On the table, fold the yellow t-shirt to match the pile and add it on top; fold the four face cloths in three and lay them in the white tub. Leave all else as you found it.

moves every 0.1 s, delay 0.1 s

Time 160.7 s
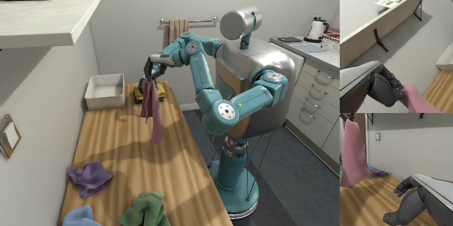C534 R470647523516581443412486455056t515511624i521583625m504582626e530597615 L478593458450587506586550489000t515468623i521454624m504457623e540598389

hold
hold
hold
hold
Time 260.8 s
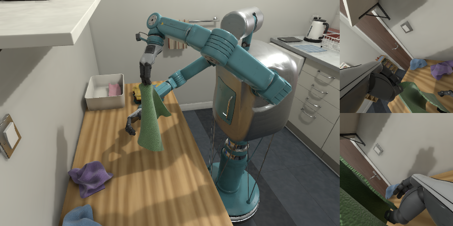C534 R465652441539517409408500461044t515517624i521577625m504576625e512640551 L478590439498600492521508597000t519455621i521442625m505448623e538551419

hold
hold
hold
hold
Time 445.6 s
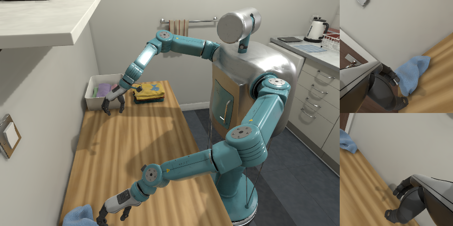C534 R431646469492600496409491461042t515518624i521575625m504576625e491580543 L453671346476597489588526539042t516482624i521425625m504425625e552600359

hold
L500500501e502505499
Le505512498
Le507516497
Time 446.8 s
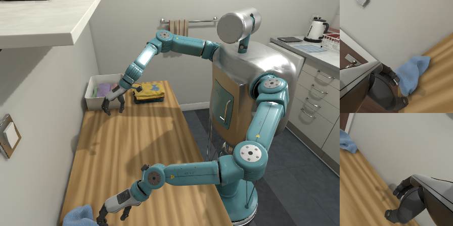C534 R431646469492600496409491461042t515518624i521575625m504576625e491580543 L453671346477597489588526539042t516482624i521425625m504425625e558616359

Le502519507
Le502520508
Le501520509
Le500520511
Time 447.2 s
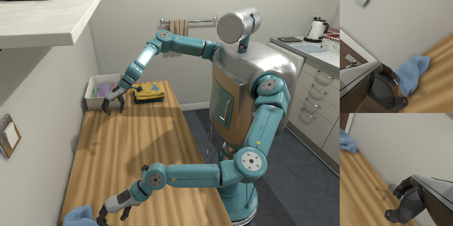C534 R431646469492600496409491461042t515518624i521575625m504576625e491580543 L453671346476597490588526539042t516482624i521425625m504425625e559624362

Le499519512
Le498519514
Le497519515
L499500500e496518517
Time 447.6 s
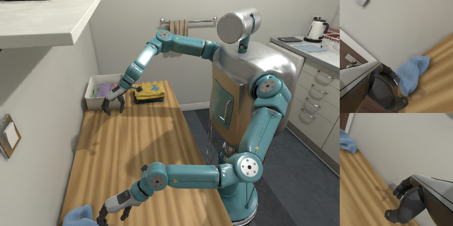C534 R431646469492600496409491461042t515518624i521575625m504576625e491580543 L453671346476597490588526539042t516482624i521425625m504425625e559632367

Le494517518
L499501499e493513516
L496504496500501499500e491504510
L492507492e488495505
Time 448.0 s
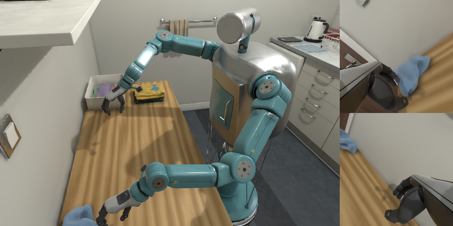C534 R431646469492600496409491461042t515518624i521575625m504576625e491580543 L453671346477597490588526539042t516482624i521425625m504425625e557639374

L489510489500501499500
L488514490501502498500
L488516491501502498500
L489516492
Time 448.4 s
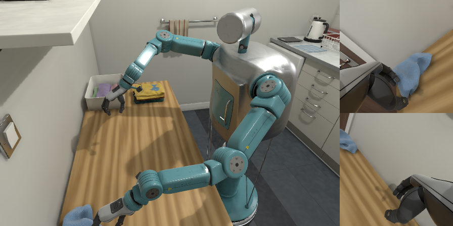C534 R431646469492600496409491461042t515518624i521575625m504576625e491580543 L448676341479597492590523537042t516482624i521425625m504425625e550635376

L490518494500500499500
L491518495500500499500
L494514497500500499500
L498509500e478471511
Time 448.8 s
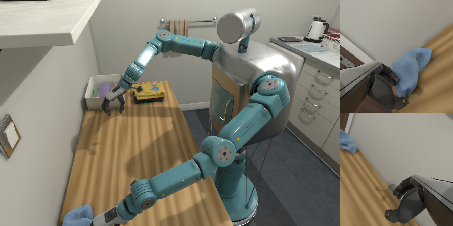C534 R431646469492600496409491461042t515518624i521575625m504576625e491580543 L444684339480598492591521536042t516482624i521425625m504425625e540627381

Le487482507
L501502500
hold
hold
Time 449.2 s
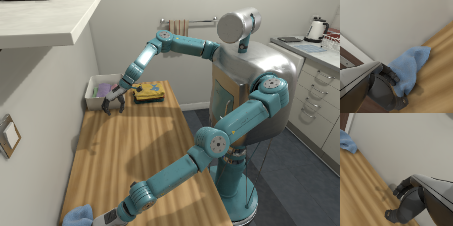C534 R431646469492600496409491461042t515518624i521575625m504576625e491580543 L444686339481598492591521536042t516482624i521425625m504425625e534619384

L500500500
hold
L500501500
L500502501
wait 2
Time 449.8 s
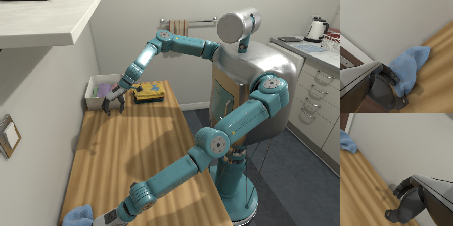C534 R431646469492600496409491461042t515518624i521575625m504576625e491580543 L444686339481598492591521537042t516482624i521425625m504425625e534620384

hold
Lt500496500i500504500m500504500
Lt500495500m500505500
Li500505500
Lt500496500i500504500m500505500
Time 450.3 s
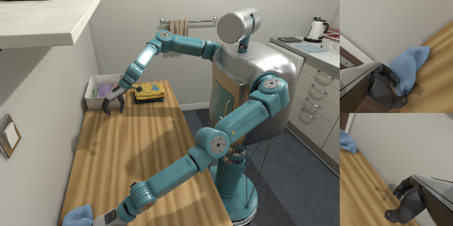C534 R431646469492600496409491461042t515518624i521575625m504576625e491580543 L444686339481598492591521537035t516478624i521428625m504429625e534620384

Lt499496500i500504500m500505500
Lt499496500i500504500m500505500
Lt500496500i500504500m500505500
L500501500t500496500i500504500m500505500
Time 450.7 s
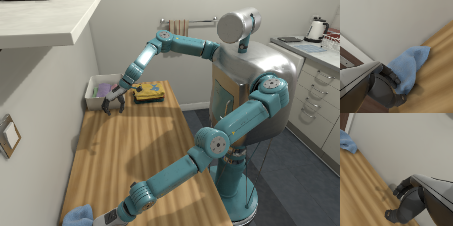C534 R431646469492600496409491461042t515518624i521575625m504576625e491580543 L444686340481598492591521537025t515474624i521433625m504435625e534620384

Lt500495500i500504500m500505500
L501502501t500495500i500504500m500505500
Lt500495500i500505500m500505500
Lt500495500i500505500m500505500
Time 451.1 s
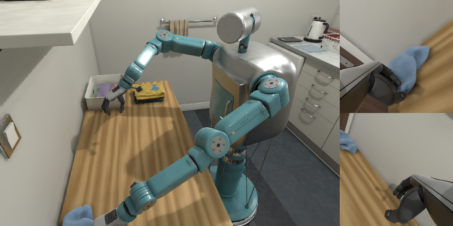C534 R431646469492600496409491461042t515518624i521575625m504576625e491580543 L444687340481598492591521537014t515469624i521438625m504441625e534620384

Lt500495500i500505500m500505500
Lt500495500i500505500m500506500
Lt500495500i500505500m500506500
Lt500494500i500506500m500507500
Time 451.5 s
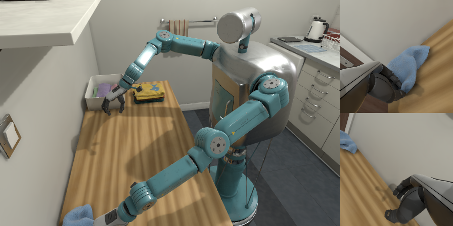C534 R431646469492600496409491461042t515518624i521575625m504576625e491580543 L444687340481598492591521537005t515465625i521443626m504446626e534620384

Lt500492499i500507499m500507498
Lt500496498i500508498m500504498
Lt500490497i499506498m501505497
Lt502474490i498515494m501510495
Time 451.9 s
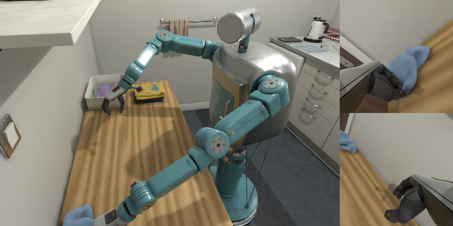C534 R431646469492600496409491461042t515518624i521575625m504576625e491580543 L444687340481598492591521536003t515466626i522447626m503448627e534620384

Lt504460481i497523488m501515492
Lt506454475i497527484m502517490
hold
Li497527485
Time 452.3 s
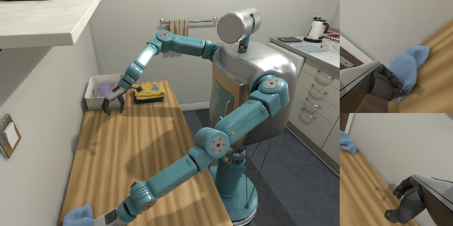C534 R431646469492600496409491461042t515518624i521575625m504576625e491580543 L444687340481598492591521536000t516462625i522448626m504452625e534620384

Lt505458476m501507496
hold
hold
Li497530484
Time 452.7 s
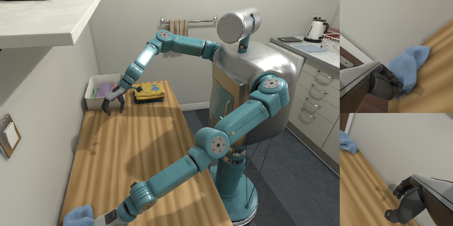C534 R431646469492600496409491461042t515518624i521575625m504576625e491580543 L444687340481598492591521537000t516460625i521447626m505461620e534620384

hold
hold
Lt505457475
hold
Lt505459476m501505497
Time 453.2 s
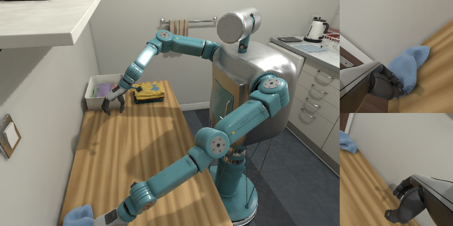C534 R431646469492600496409491461042t515518624i521575625m504576625e491580543 L444686340480598492591521537000t516459625i521446626m505461620e534620384

hold
hold
hold
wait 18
R502500503499500499500 L500494498e512513490
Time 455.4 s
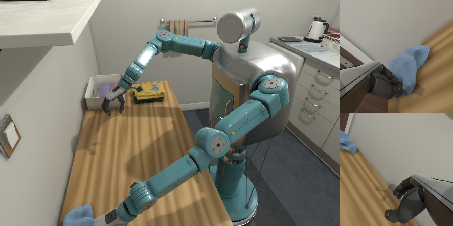C534 R431646469492600496409491461042t515518624i521575625m504576625e491580543 L444687340481598492591521537000t516457624i521446626m505461621e534620384

R504499505498500499500 L501489500e524523482
R505498506497500499500 L504488506e525521482
R509498510495499498500 L506478507e525515482
R512498515493499497500 L507468509t505462477
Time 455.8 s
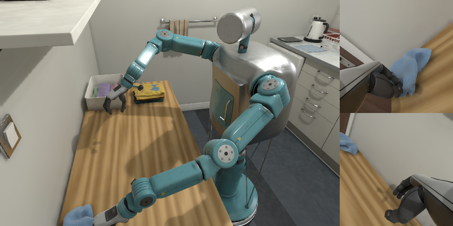C534 R433645471493600493408491461042t515518624i521575625m504576625e491580546 L445682340481598492591521537000t515455624i522445627m505461620e542627379

R513498515493500496500 L509464512
R513497513493500496500 L509463514
R512498511493499496500 L509464515501501500500
R511498511493499496500 L508464517501502499500i496532483
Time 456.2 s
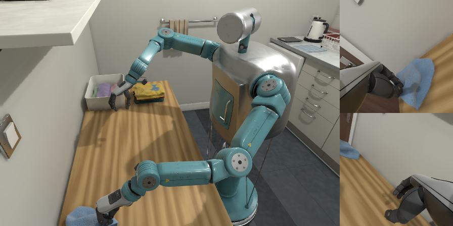C534 R439644477498598482408491461042t515518624i521575625m504576625e494580557 L449667346481598492591521537000t515455624i522445627m505462620e551630371

R511498510494500496500 L507465519
R511498509494500496500 L507465521501502499500
R511498509494500496500 L507466523
R511498509494500496500 L507466524500501499500
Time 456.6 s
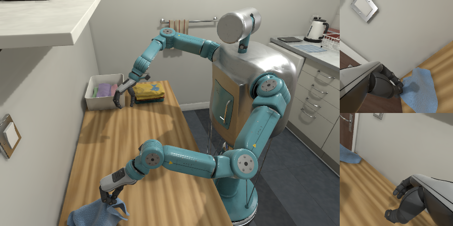C534 R444643481504596473408493461042t515518624i521575625m504576625e496582566 L453652354482598493592519535000t516455624i522445627m505462620e554628368

R510498508494500496500 L507467525500501499500
R509499507494499497500 L507468525501502499500
R509499505494499497500 L507470526e494489498
R509499505494500496500 L507471526501501499500
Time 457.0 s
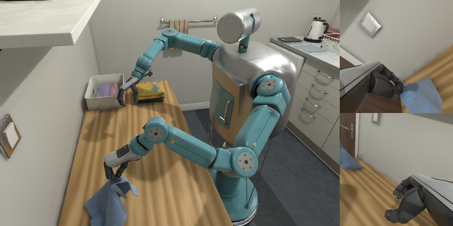C534 R448642484509593464408494461042t515518624i521575625m504576625e499583573 L456638365482598494593519533000t516455624i522445627m505462620e553626367

R509500504494500496500e505501509 L507472526500501499500
R508501504494500496500 L507472527500502498500
R508501504494499496500 L507473528
R508501503494499496500 L507474529501502498500e488486503
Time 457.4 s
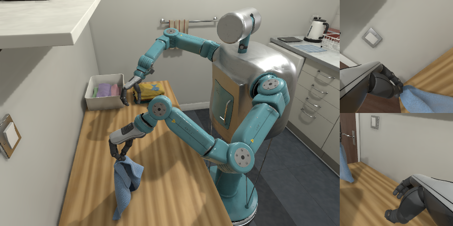C534 R452642485514589456408496462042t515518624i521575625m504576625e502584578 L459626376484599494593517531000t516455624i522445627m505462620e549621367

R508501503494499496500 L508474529e488484504
R508501502494499497500 L508474529501501498500
R507500503494500497500 L507475530501502498500
R507501503494500496500 L507476531
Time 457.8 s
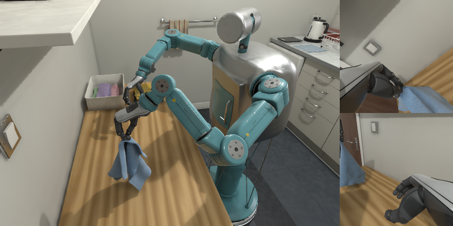C534 R456642486519584449408497461042t515518624i521575625m504576625e504586581 L463615389486599496594515530000t516454624i522445627m505462620e544615370

R507501503494499496500 L507477532500501499500
R507501503494499496500 L508477533500501498500e484482511
R506500503493500497500 L508477533501502498500e487475507
R506501502493500497500 L507477533e490469505
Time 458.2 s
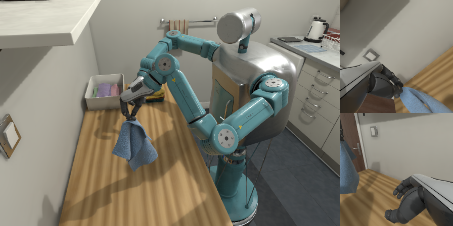C534 R459642487524577441408498461042t515518624i521575625m504576625e506589585 L466605403488599496595513528000t515454624i522445627m505462620e537609375

R506500502494499496500 L507478534501502499500e491468507
R505501502494499496500 L508480535501502498500e491468509
R505501502494499497500 L508481536e492468510
R505502502494500496500 L507482536501501498500e492468513
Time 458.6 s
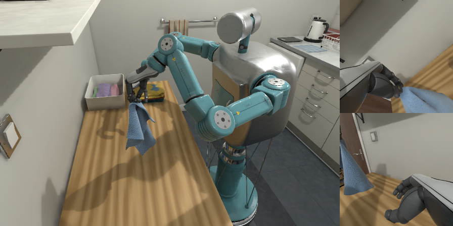C534 R461642487528570434408499460042t515518624i521575625m504576625e508592588 L470596418490599497596510525000t515454623i522445627m505462620e533596378

R503500502495500497500 L506485530e495473511
R502500501496500498500 L504489522500501499500e498478508
R501500500 L502494512e499487505
Le500496501
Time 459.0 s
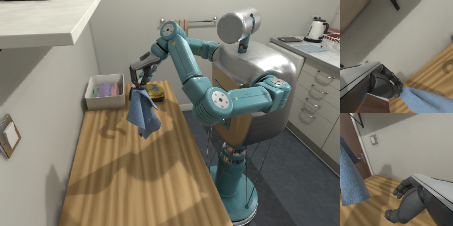C534 R463642488531564430408500460042t515518624i521575625m504576625e510595590 L472590430492600497597509524000t515454623i522445627m505462620e531584383

hold
hold
hold
hold
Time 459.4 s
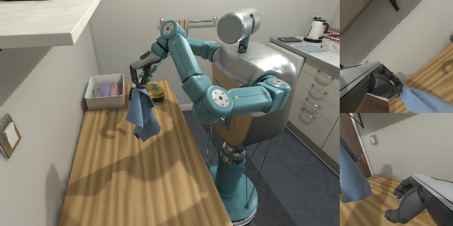C534 R463642488531564430408500460042t515518624i521575625m504576625e510596590 L472590430492600498597509524000t515454623i522445627m505462620e531583383

hold
hold
hold
hold
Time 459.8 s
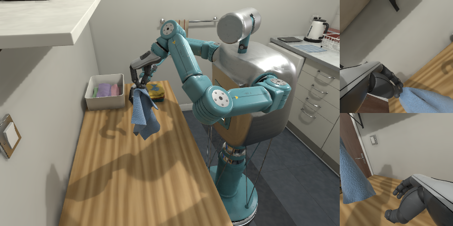C534 R463642488531564430408500460042t515518624i521575625m504576625e510596590 L472590430492600498597509524000t515454623i522445627m505462620e531583383

hold
hold
hold
hold
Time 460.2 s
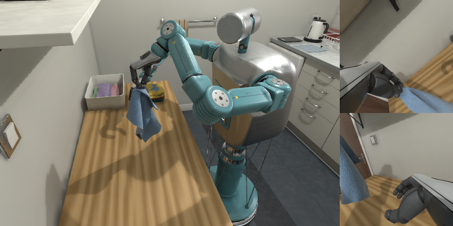C534 R463642488531564430408500460042t515518624i521575625m504576625e510596590 L472590430492600498597509524000t515454623i522445627m505462620e531583383

hold
hold
hold
hold
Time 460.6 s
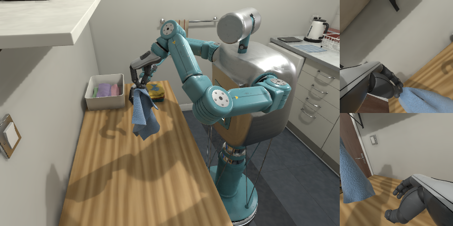C534 R463642488531564430408500460042t515518624i521575625m504576625e510596590 L472590430492600498597509524000t515454623i522445627m505462620e531583383

hold
hold
hold
hold
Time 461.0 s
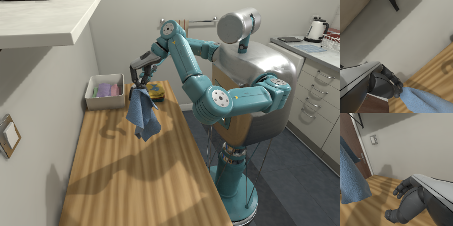C534 R463642488531564430408500460042t515518624i521575625m504576625e510596590 L472590430492600498597509524000t515454623i522445627m505462620e531583383

hold
hold
hold
hold
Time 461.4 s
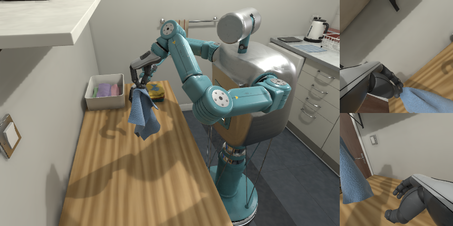C534 R463642488531564430408500460042t515518624i521575625m504576625e510596590 L472590430492600498597509524000t515454623i522445627m505462620e531583383

hold
hold
hold
hold
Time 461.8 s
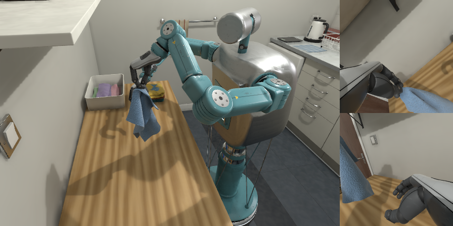C534 R463642488531564430408500460042t515518624i521575625m504576625e510596590 L472590430492600498597509524000t515454623i522445627m505462620e531583383

hold
hold
hold
hold
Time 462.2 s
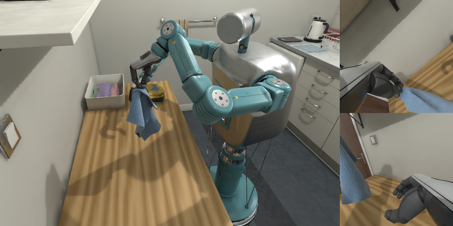C534 R463642488531564430408500460042t515518624i521575625m504576625e510596590 L472590430492600498597509524000t515454623i522445627m505462620e531583383

hold
hold
hold
hold
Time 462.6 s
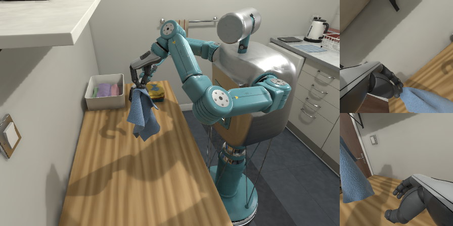C534 R463642488531564430408500460042t515518624i521575625m504576625e510596590 L472590430492600498597509524000t515454623i522445627m505462620e531583383

hold
hold
hold
R499497500498500499500t500497500i500503500m500502500 L502500501500503500500
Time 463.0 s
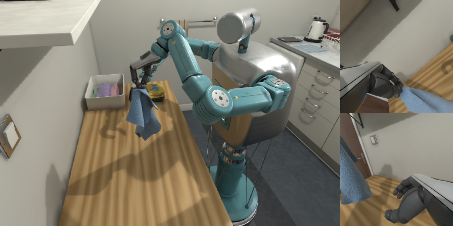C534 R463642488531564430408500460042t515518624i521575625m504576625e510596590 L472590430492600498597509524000t515454623i522445627m505462620e531583383

R498494499496499498500 L503499502500507500500e505497493
R497492499494499497500t500498500 L505499502500510500500e509494488
R497490497493500497500 L506499502500511501500e511493486
R496488496493500497500 L506500502501512500500e511495486
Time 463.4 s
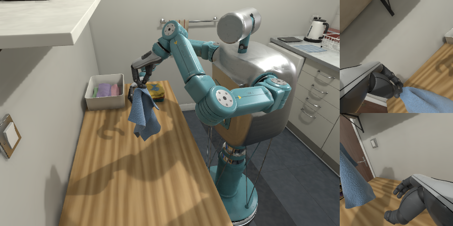C534 R462639487533559426409500459046t515516624i521578625m504577625e510598590 L474590431491600498599509513000t515454623i523445627m505462620e532581381

R496488495493500497500 L506500503501513500500e509499488
R497489495492500496500 L506500503500513500500
R497489495492500496500 L506500503500513500500
R497489494492500497500 L507499503501513500500
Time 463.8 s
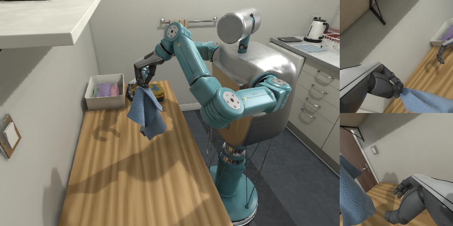C534 R461634485536548420409500459046t515516624i521578625m504578625e510602589 L476590432491600500599509495000t515454623i523445627m505463619e536580376

R497489493492500497500 L507500503501513500500
R497490492493500497500 L506500503500513500500
R496490492493500496500 L506500502500513500500
R497490492492500496500 L506500502501513500500
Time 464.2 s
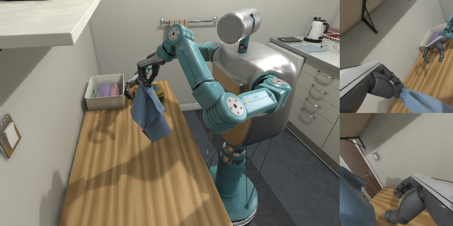C534 R459629482538538416409500459046t515516624i521578625m504578625e509605588 L479590433491600502596509475000t515453623i523445627m505463619e537583373

R498490490492500497500 L507500503501513500500
R498490489493500497500 L506500503500512500500
R498491488493500496500e497514492 L505501502500512499500
R499491486492501496500e498517491 L506500502500513499500t506466479
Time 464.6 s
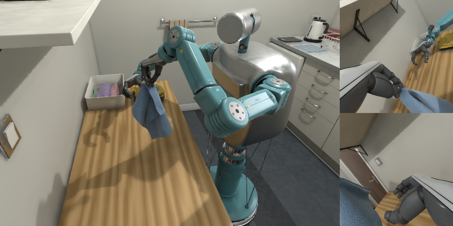C534 R458624477540526412409500459046t515516624i521578625m504578625e508609585 L482590435492600504590509458000t514452623i523446627m505462619e539585371

R499491485492501497500e497515489 L507499503500513500500
R499490484493500497500e496514488 L507499503500513500500
R500492484493500497500e496515487 L506500503500512500500
R500494487494500497500e498512490 L505500502500510500500
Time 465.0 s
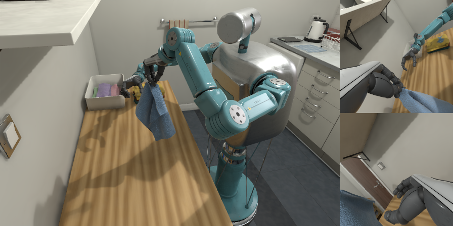C534 R458620471541514410409500459046t515516624i521578625m504578625e507616580 L485590436493600505580509441000t514452623i523446627m505462619e539587371

R499495492496500498500 L504500501500507500500
R500498496498500499500 L502500501
hold
hold
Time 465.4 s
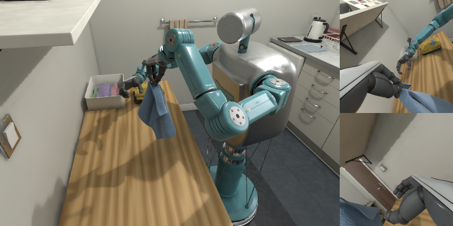C534 R458618467541509409409500459046t515516624i521578625m504578625e506619577 L486590436493600506575509435000t514452623i523446627m505462619e539588371

hold
hold
hold
hold
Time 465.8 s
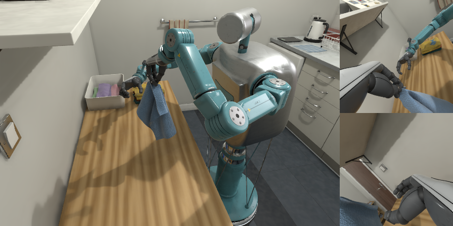C534 R458618467541509409409500459046t515516624i521578625m504578625e506619577 L486590436493600506575509435000t514452623i523446627m505462619e539588371

L500500501
hold
L500500500500501500500
hold
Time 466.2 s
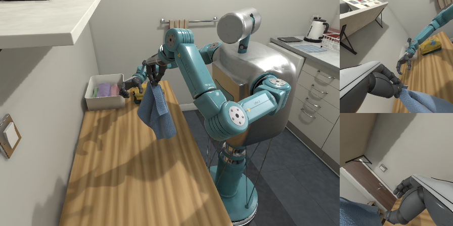C534 R458618467541509409409500459046t515516624i521578625m504578625e506619577 L486590437493600506575509435000t514452623i523446627m505462619e539588371

hold
hold
hold
hold
